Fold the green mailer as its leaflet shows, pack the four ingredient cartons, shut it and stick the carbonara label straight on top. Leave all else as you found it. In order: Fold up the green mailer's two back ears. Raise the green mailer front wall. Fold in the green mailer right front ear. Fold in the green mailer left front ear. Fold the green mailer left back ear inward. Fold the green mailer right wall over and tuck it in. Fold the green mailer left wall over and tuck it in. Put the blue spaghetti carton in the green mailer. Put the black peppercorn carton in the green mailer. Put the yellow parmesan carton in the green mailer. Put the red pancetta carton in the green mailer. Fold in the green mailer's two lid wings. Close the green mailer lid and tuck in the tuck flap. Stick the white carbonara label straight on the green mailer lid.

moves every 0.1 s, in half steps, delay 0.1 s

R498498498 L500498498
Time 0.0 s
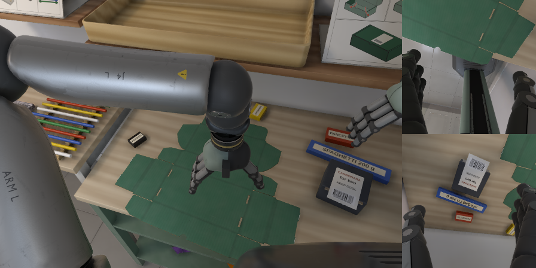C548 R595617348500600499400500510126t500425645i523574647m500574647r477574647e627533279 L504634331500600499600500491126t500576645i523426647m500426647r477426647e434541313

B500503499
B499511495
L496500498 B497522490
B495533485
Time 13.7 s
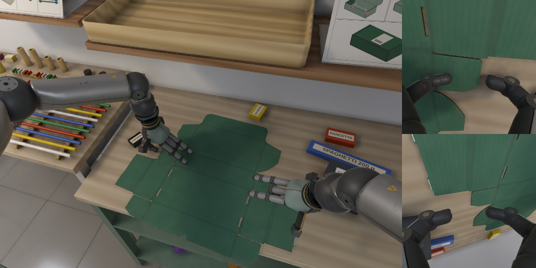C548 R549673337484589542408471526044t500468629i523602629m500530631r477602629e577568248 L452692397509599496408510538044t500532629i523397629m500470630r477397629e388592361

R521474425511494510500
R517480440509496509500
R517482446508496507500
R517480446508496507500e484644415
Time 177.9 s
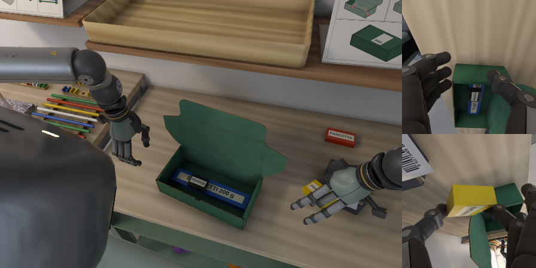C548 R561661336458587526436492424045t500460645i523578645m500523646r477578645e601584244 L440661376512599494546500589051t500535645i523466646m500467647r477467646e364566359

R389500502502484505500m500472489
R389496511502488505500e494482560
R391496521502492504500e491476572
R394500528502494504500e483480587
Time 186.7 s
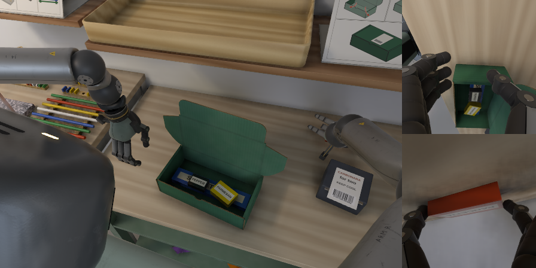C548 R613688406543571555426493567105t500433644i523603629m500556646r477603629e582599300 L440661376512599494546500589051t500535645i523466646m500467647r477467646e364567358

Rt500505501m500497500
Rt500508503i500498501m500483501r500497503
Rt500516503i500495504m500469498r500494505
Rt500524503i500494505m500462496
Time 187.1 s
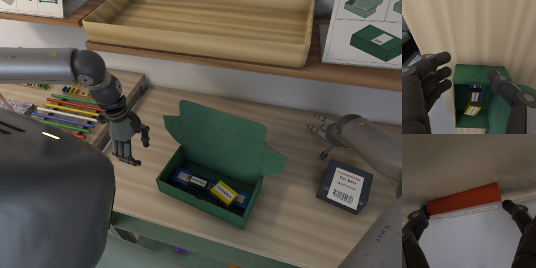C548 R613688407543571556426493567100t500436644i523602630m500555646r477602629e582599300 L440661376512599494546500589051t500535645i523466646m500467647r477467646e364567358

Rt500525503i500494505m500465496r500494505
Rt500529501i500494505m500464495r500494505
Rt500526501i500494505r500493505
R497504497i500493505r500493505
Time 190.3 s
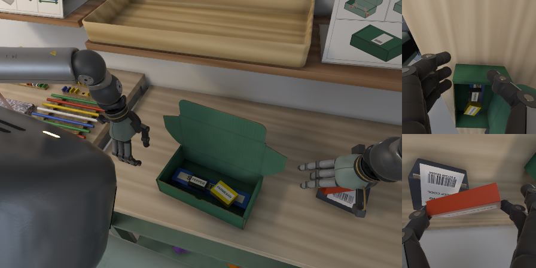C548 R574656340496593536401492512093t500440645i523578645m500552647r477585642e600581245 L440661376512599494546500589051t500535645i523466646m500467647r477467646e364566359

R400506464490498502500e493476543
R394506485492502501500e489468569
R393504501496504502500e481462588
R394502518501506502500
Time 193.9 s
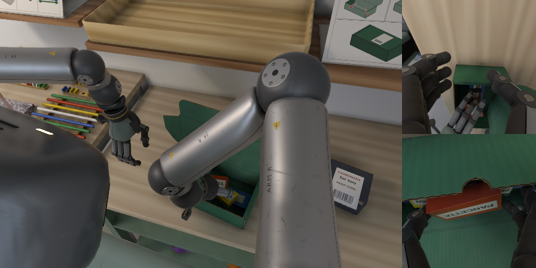C548 R495677357522580555411493546101t500438645i523579644m500557647r477586642e527564326 L440661376512599494546500589051t500535645i523466646m500467647r477467646e364566359

R502500495t500488498i500516490m500504500r500509493
R500472491t500490498i500512491r500509493
R500442487502498504500i500509493r500509493
R514438478500484500500t500502500i500504496e548448465
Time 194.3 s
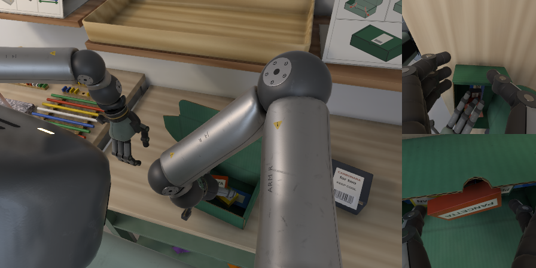C548 R495675357521581555411492546123t500425644i523598633m500565647r477597634e528562325 L440661376512599493546500589051t500535645i523466646m500467647r477467646e364566359

R531450471499470498500t500507501i500504496
R535462471501456497500t500508501
R532474474501448497500t500506501
R533482476498444496500t500504500
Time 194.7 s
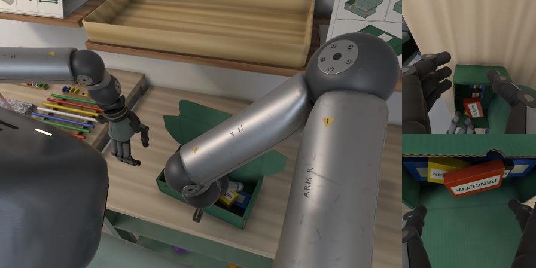C548 R500664352510580559404493526119t500428645i523599633m500565647r477602630e544553316 L440661376512599494546500589051t500535645i523466646m500467647r477467646e364566359

R534484478498442496500t500503500e662538393
R533486476500442496500e650548377
R533486476500442496500e629558369
R534490478500442496500t500501500
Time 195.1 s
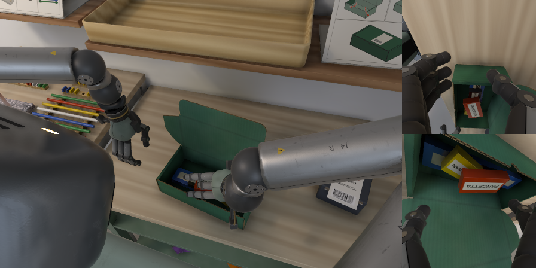C548 R507660346485581556402496479115t500433645i523599633m500565647r477602630e583562287 L440661376512599494546500589051t500535645i523466646m500467647r477467646e364567358

R535492480500440496500e580570382
R535494480499440494500e556560402
R536494482499442494500e535538423
R535494480498442495500e519520445
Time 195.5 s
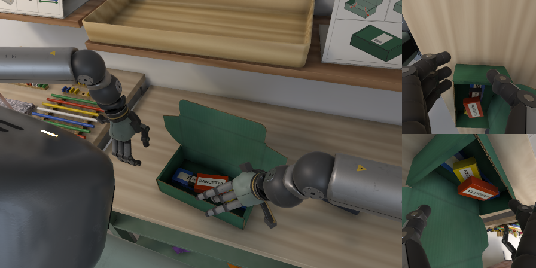C548 R513659342467582546417498444114t500433645i523599633m500565647r477602630e595573269 L440661376512599494546500589051t500535645i523466646m500467647r477467646e364566358

R533494481498444495500e510508465
R526496484500452496500e503500483
R518496487501464497500
R510496493499480498500
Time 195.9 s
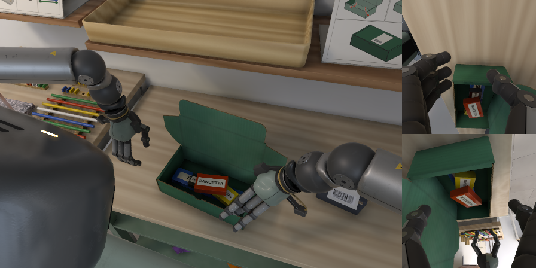C548 R520658338453583530446500416114t500434645i523599633m500565647r477602629e598575259 L440661376512599494546500589051t500535645i523466646m500467647r477467646e364566359

hold
R499500498
hold
hold
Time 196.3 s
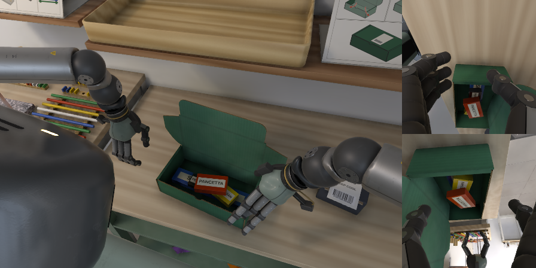C548 R522658337452584525454500411114t500434645i523599633m500565647r477602629e598575259 L440661376512599494546500589051t500535645i523466646m500467647r477467646e364566359

R499498503 L498498501 B499500499
R499498507500498500500 L498498505 B497501498
R499498512 L499498507500498500500 B495501496
R499498516500498500500 L497498508 B492502494
R501498522500496500500 L496498511500496500500 B490502492
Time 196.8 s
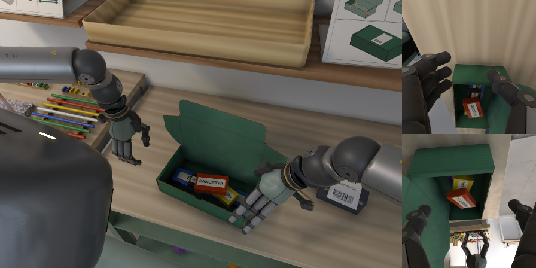C548 R522658338451584525454500411114t500434645i523599633m500565647r477602629e597575259 L440661376512599493547500588051t500535645i523466646m500467647r477467646e364566358

R500498524 L495498513 B489503491
R500498529502496499500 L495498518502496499500 B488503490
R501500533500496500500 L495500522502496499500 B486504489
R502498535500496500500 L495500521500496500500 B485504489
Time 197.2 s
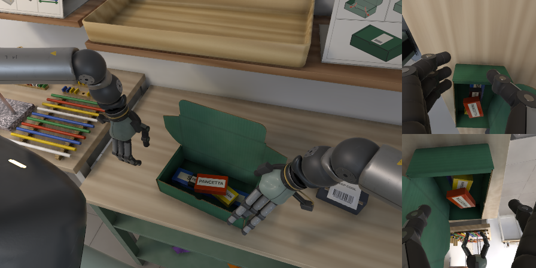C548 R522658338451584525454500411114t500434645i523599633m500565647r477602629e593574257 L440661376512599494547500588051t500535645i523466646m500467647r477467646e364567357

R500498536502496499500 L495498521500494500500 B485504488
R500498534502496499500e484490540 L495498521500494500500 B485503488
R503498535500496500500 L495498521500496500500 B485503488
R503498535500494500500 L497498520500496500500 B486504488
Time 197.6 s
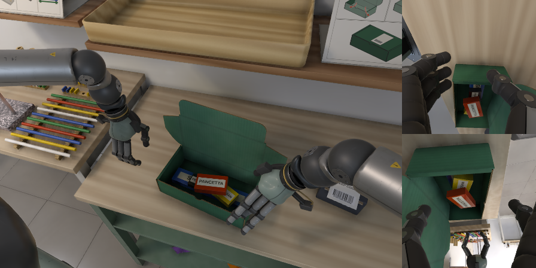C548 R522658338452584525454500411114t500434645i523599633m500565647r477602629e586571253 L440661376512599494546500589051t500535645i523466646m500467647r477467646e365567354

R501500531 L496498518500496500500 B487504489
R501498530500496500500 L496500518500496500500 B488503490
R501498525 L496500516500496500500 B489503491
R500498521500498500500 L497498511502496499500 B490502492
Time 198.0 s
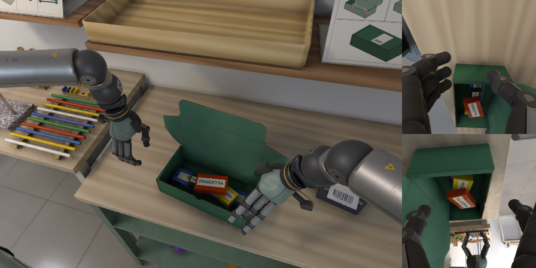C548 R522658338452584525454500411114t500434645i523599633m500565647r477602629e581571251 L440661376512599493547500588051t500535645i523466646m500467647r477467646e366568353

R500498516500498500500 L498498508 B492502494
R500498512 L499498505500498500500 B495501496
L499498503 B497501498
hold
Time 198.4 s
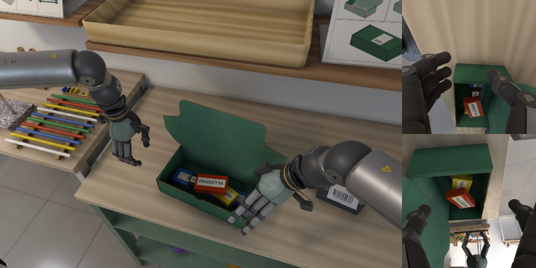C548 R522658337452584525454500411114t500434645i523599633m500565647r477602629e578571249 L440661376512599494547500589051t500535645i523466646m500467647r477467646e366568352

hold
hold
Ri500502498
Rt500498500i500498501m500501500r500495504
Rt500495500i500488508m500505500r500486510
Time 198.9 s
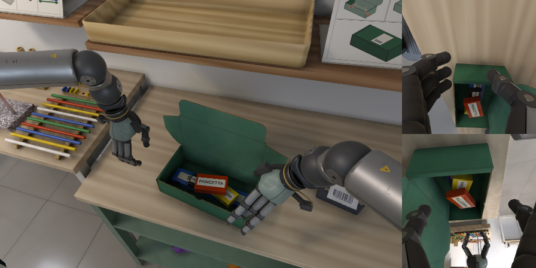C548 R522658337452584525454500411114t500434645i523599633m500565647r477602629e578571249 L440661376512599494546500589051t500535645i523466646m500467647r477467646e366568352

Rt500492500i500481511m500507500r500480513
Ri500484508m500506500r500478513
Rt500495500i500492504m500504500r500483509
Ri500498500
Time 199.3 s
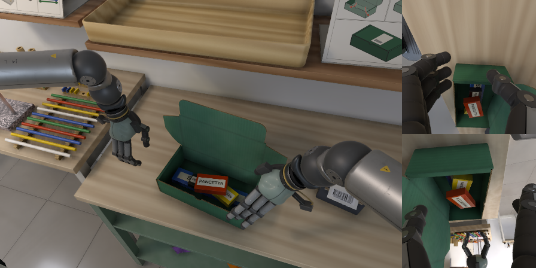C548 R522658337452584525454500411126t500427645i523580646m500572646r477585642e578571249 L440661376512599494546500589051t500535645i523466646m500467647r477467646e366568352

Ri500497500
hold
R493500497t500502500i500495500m500497500r500496500 L498492497502500499500i500501500
R480502494502500503500t500506500i500494500m500494500r500493500 L493468497508500498500
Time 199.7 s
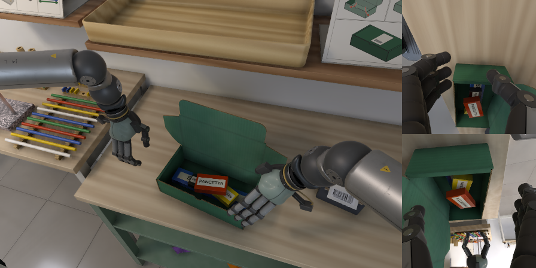C548 R522658337452584525454500411126t500424645i523574647m500574646r477575647e578571249 L440661376512599494546500589051t500535645i523466646m500467647r477467646e366568352

R464504491504500507500t500509500i500491500m500491500r500491500 L488438496514498496500
R449506486505500509500t500511500i500490500m500490500r500490500 L482412494520498495500
R441508484506500510500t500510500i500489500m500489500r500490500 L485398495522498494500
R437508485507500512500t500508500i500490500m500490500r500490500 L497394499524498493500e474462469
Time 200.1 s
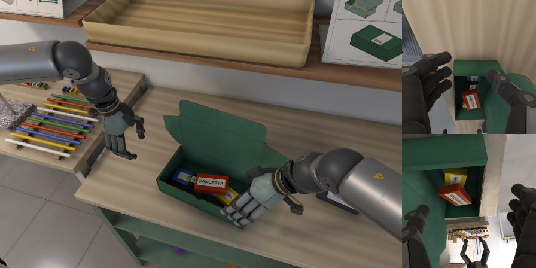C548 R513659336448581527454500411111t500434646i523563647m500563647r477563647e579575249 L438646376516599505545488588051t500535645i523467646m500467647r477467646e356563346

R438510487506500513500t500507500i500496500m500496500r500496500 L515398505524498493500e496446470
R439514488506500513500t500506499i500496500m500496500r500496500 L541408513524498493500e519440477
R442520489507500512500t500499500i500498500 L560420517524498493500e540448489
R444530490506500510500t500495499i500501500m500500499r500501500 L575428522524498493500
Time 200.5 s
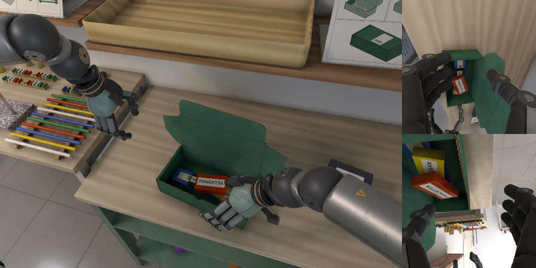C548 R501661334442575530454500411098t500441646i523557647m500557647r477557647e579579250 L441627378521596521543472586051t500535645i523467646m500467647r477467646e356554341

R451536493505500509500t500498500i500499500m500499500r500499500 L579436522524498493500
R460546499t500504499 L584438521524498493500
R471550502t500509500i500496500m500496500r500496500e488528533 L586444518525498492500
R479542504t500502500i500501500m500499500r500501500e488520531 L592454509525500492500e573466497
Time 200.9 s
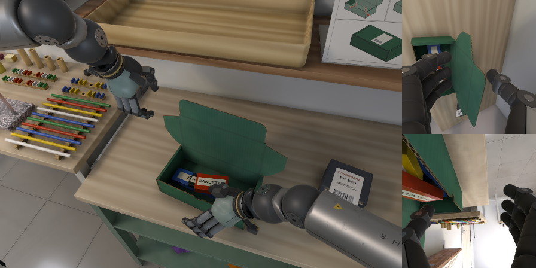C548 R490670333438571533454500411098t500440645i523556647m500555646r477556647e579587255 L458613384525589537540455580051t500535645i523467646m500467647r477467646e368545341

R486528499t500501500i500499500r500500499 L595468498524500493500
R488514488r500501500 L602482487524498490500
R492504479500500500500m500501500r500499500 L600500476523498491500
R488498472 L601510469519498493500
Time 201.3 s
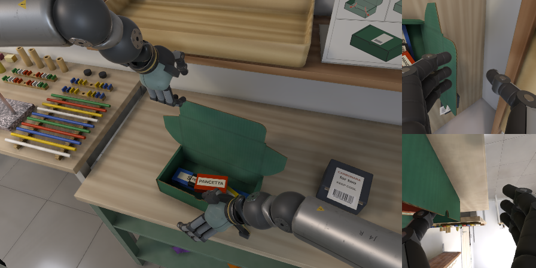C548 R486677332438571533454500411092t500443645i523554647m500554647r477555646e577590259 L483606384530578555535437569051t500535645i523467646m500467647r477467646e391538340

R486498469 L593512469516498495500e601490489
R485498472 L573512474508500498500e582494488
R486498478t500505500 L549506480
R489498486t500507501 L522502489
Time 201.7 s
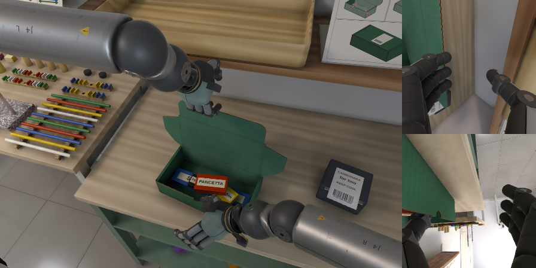C548 R484677328437571533454500411098t500439644i523554647m500554647r477555647e578590257 L500608380531572562533431564051t500535645i523467646m500467647r477467646e406536338

R492498491t500509501
Rt500510501 L494498499
Rt500510501
R497498495t500510501
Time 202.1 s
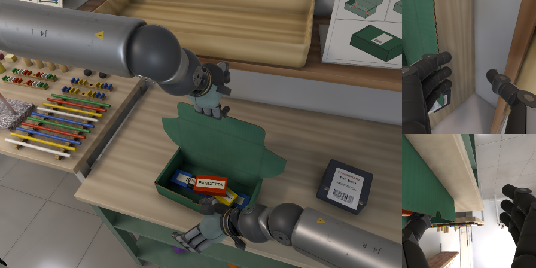C548 R483677327438571533454500411097t500440644i523554647m500554647r477554647e578591257 L503608378532572562533431564051t500535645i523467646m500467647r477467646e409537337

Rt500510501
L494496499
Rt500509501
Rt500509501
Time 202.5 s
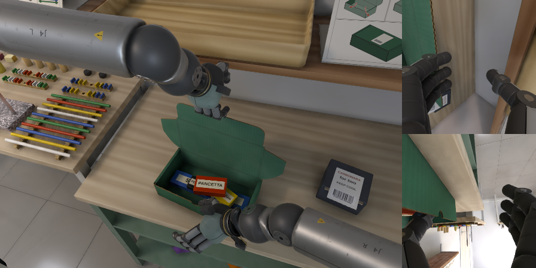C548 R483677327438571533454500411093t500443645i523554647m500554647r477554647e578591257 L503608378532572562533431564051t500535645i523467646m500467647r477467646e409537337

hold
hold
hold
Rt500508500 L502514508
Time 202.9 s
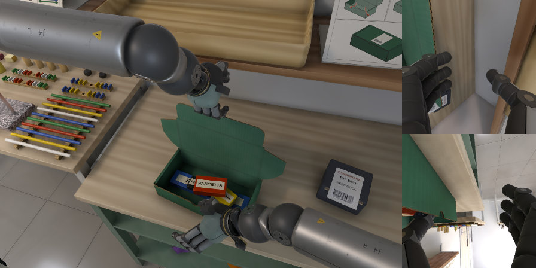C548 R483677327438571533454500411092t500444645i523554647m500554647r477554647e578591257 L503608378532572562533431564051t500535645i523467646m500467647r477467646e409537337

L508526516
Rt500507500 L505530511
L495526496
L479516466505500497500
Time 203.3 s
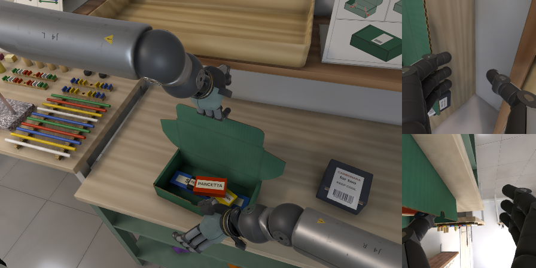C548 R483677327438571533454500411091t500446645i523554647m500554647r477554647e578591257 L504613381532572562533431564051t500535645i523467646m500467647r477467646e411539339

Rt500505500 L467508443509500495500
Rt500504500 L469510446510500496500
L480514468511500495500i500497501
L489516486510500494500m500497501r500497501
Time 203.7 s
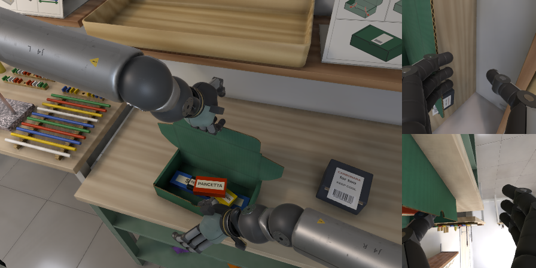C548 R483677326438571533454500411092t500445645i523554647m500554647r477554647e578591257 L499615372534568565531427560048t500535645i523469646m500469646r477469646e409538339

Rt500505501 L493518493509500495500i500495501m500495501e511502498
L495520496506500499500i500493501m500493501r500493501
L496524498504500500500i500491501m500491501
L496528498i500489502m500489502r500490502
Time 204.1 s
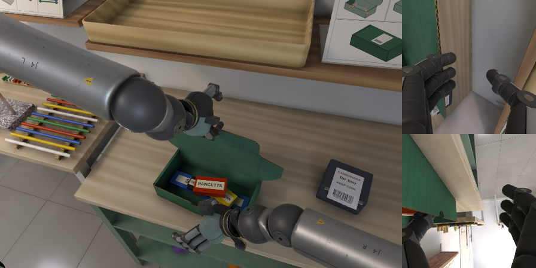C548 R483677326438571533454500411092t500444645i523554647m500554647r477554647e578591257 L498616370536562569529422555044t500535645i523473646m500473646r477473646e410537337

L495534496i500487502m500487502r500488502
L495544496497500502500i500485502m500485502r500485502
L496554498493500504500i500482503m500483503r500483503
L499564506485500509500i500480503m500481503r500481503
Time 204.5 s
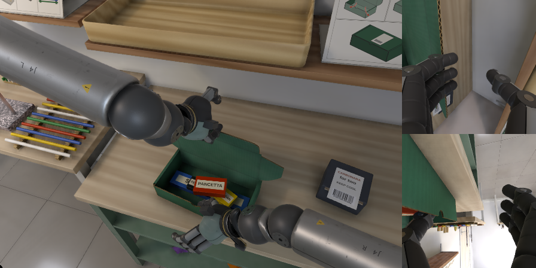C548 R483677326438571533454501411093t500443645i523554647m500554647r477554647e578591257 L497617368536563569529422556042t500535645i523476645m500475645r477475645e410537338

L503556512477500512500i500486501m500486501r500486501
L499542506472500515500r500493500
L496534498470500516500i500497500m500497500r500497500
L498534501468500517500i500499500m500499500r500500499e510520513
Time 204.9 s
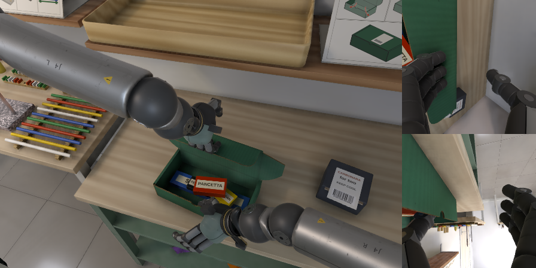C548 R483677327437571533454500411092t500445645i523554647m500554647r477554647e578591257 L498629369530576557535435568059t500535645i523459647m500459647r477459648e411543342

L501534506470500516500t500498499i500497499m500497499r500498499
L502530508475500513500t500494499i500504499m500504499r500504499
L500526504480502510500t500491500i500507500m500507500r500508500
Rt500505500 L499522503482502509500t500489500i500511500m500511500r500511500
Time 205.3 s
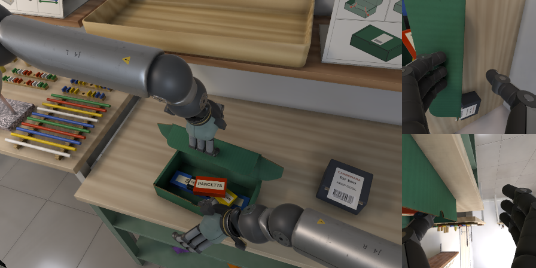C548 R483677326438571533454500411092t500444645i523554647m500554647r477554647e578591257 L498635369520590539541456580055t500533645i523460646m500460646r477460646e414546344

L498524501482500509500t500489500i500511500m500511500r500512500
L499528503478500511500t500489500i500511500m500511500r500512500
L499534503473500514500t500496500i500510501m500510501r500512500
L499536503472500515500t500496500i500509501m500510501r500512500
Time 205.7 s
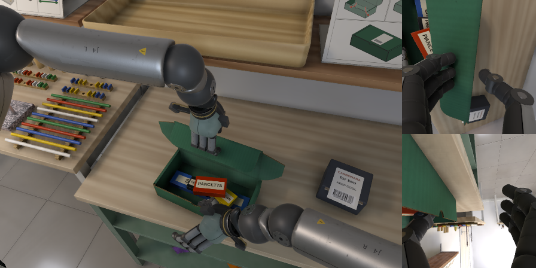C548 R483677326438571533454500411093t500444645i523554647m500554647r477554647e578591257 L498639370513596525545472585030t500522645i523475645m500475646r477473646e418550345

L499534503472500512500t500496499i500498501m500499501r500500499
L501526502479500508500t500495498i500497500m500497500r500497499
L500522500487500506500
Lt500497499i500499500m500499499r500498500
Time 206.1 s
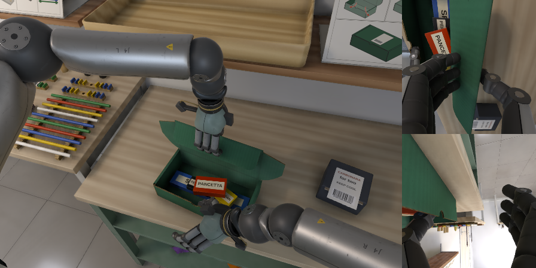C548 R483677326437571533454500411092t500444645i523554647m500554647r477554647e578591257 L498645370503600506546493588023t500519645i523478646m500479646r477479646e425555345

hold
Lr500501500
Rt500504500 Li500501500
Lt500498500i500502500m500502500r500502500
L494496494t500499500i500501500m500501500r500501500
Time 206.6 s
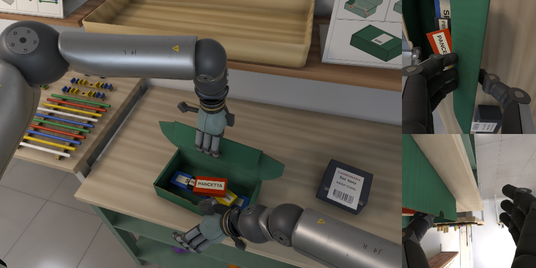C548 R483677326438571533454500411092t500444645i523554647m500554647r477554647e578591257 L498646370502600504546496589024t500518644i523477646m500477646r477477646e427556345

L492486491498500501500t500501500i500499500m500499500r500499500
R498494501 L492478491
R503486505t500503501i500499500m500498500r500499500 L494468494t500499499i500499500m500499500r500498500
R515466502501502502500t500501500i500495500m500494500r500495500 L495462496t500499499i500499500m500499500e503472482
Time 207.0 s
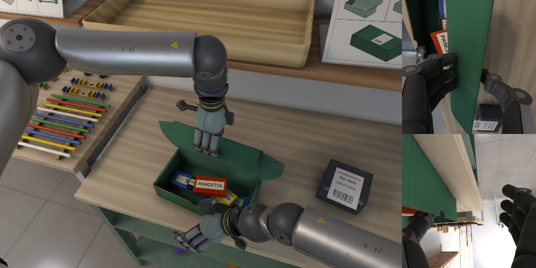C548 R484676327437571533454500411091t500445645i523554647m500554647r477554647e578590257 L498644369501600503546497589030t500522645i523474646m500475646r477475646e426555345

R530450496502506503500t500499500i500492500m500491500r500492500 L495456496500500500500t500500499i500498500m500497500r500497500e508464474
R553438491506510506500i500489500m500489500r500489500 L500452500t500506499i500495500m500494500r500495500e512470474
R572438491507512507500i500488500m500489500r500488500 L500450507499500498500t500501500i500501500m500500501r500500501
R589452492507512507500i500488500m500488500r500488500 L476468510496498490500i500504501m500504501r500504501
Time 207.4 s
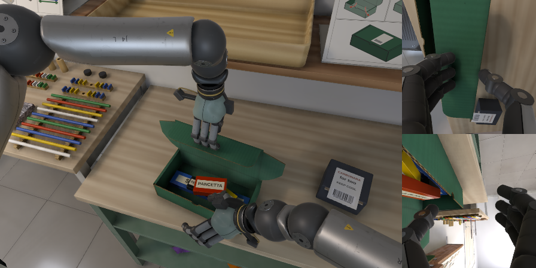C548 R495663326437567539448501415081t500445645i523544647m500543646r477544647e583586242 L498633370502600502546497589036t500525644i523471646m500471646r477472646e427547340

R600470495504512507500i500488500m500488500r500488500e520498406 L444486508494494483500t500501501i500508501m500509501r500507501
R604480497504512507500i500488500m500488500r500488500e512504413 L411496512490492473500i500505500m500505500r500505500
R599484498506512506500i500488500m500488500r500488500e505512424 L395496513488490465500i500506500m500506500r500506500
R603486496506512506500i500488500m500488500r500488500e504512427 L389496510487490463500t500494499i500503499m500503499r500503499
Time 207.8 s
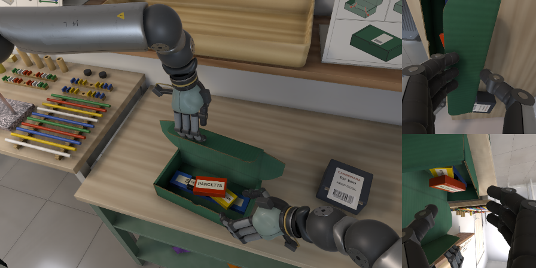C548 R515659325437562547441501419069t500444645i523532647m500531647r477532647e586586226 L485631372517599498541495591030t500525645i523478647m500478647r477478647e407548346

R605486495505512509500t500503500i500492500m500493500r500492500 L390498509488490465500t500484495i500506498m500507498r500507498
R605486503505512509500t500513500i500498499m500499499r500499499 L393504514488488465500t500476491i500510497m500511496r500510496
R601482520505512509500t500506500i500499500m500499500r500499500 L395514520487490463500t500482493i500509497m500509497r500509497
R587476545507512507500t500508500i500496500m500496500r500496500 L398528529487490463500t500507503i500497502m500497502r500497502e360584464
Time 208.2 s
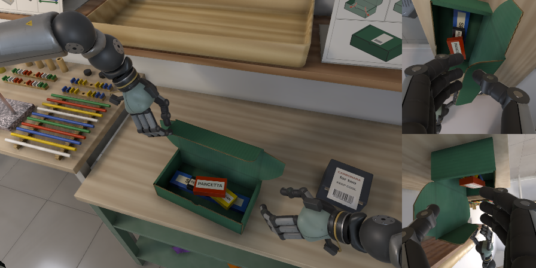C548 R538655325438556555434501425056t500449645i523523646m500524646r477524646e586589212 L462631374543590491532494595007t500510640i523486645m500486644r477486644e367560349

R570474568506514506500t500507500m500496500r500496500 L403540536487490463500r500494503
R558480584504512507500t500510500m500496500r500495500 L412548540487490463500
R551490586503510505500t500512500e499494578 L423554547488488465500
R540506569t500512500 L451556561488488465500i500499500m500499500
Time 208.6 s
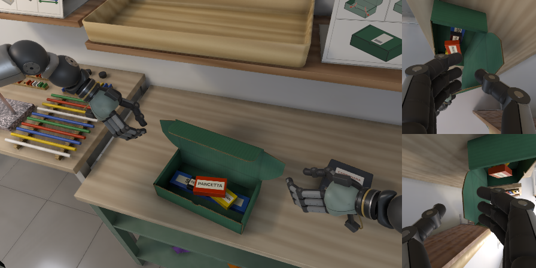C548 R554651341441551562428500431044t500458645i523520647m500520646r477520646e586589219 L443640381567574488523496597019t500519644i523481647m500482647r477482647e339579340

R529520543503502501500t500512500 L479552574488490465500
R516516518t500512500 L513546579490492469500
Rt500512500 L538536577493492474500
R501498497t500503500i500498500m500498500r500499500 L543524563495494484500
